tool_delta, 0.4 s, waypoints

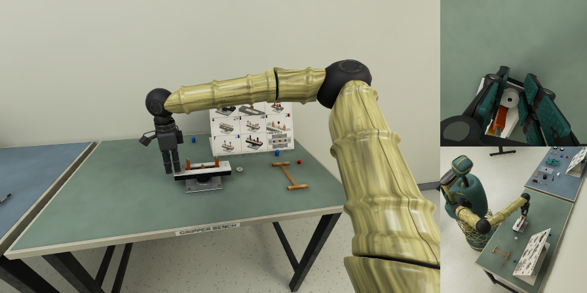R -173 395 505, 0 100 -1, -27 1 96, 25. Head -14 32. Camera 488, 0 53 85, 100 0 0

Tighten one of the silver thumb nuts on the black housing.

R493514501500499601490
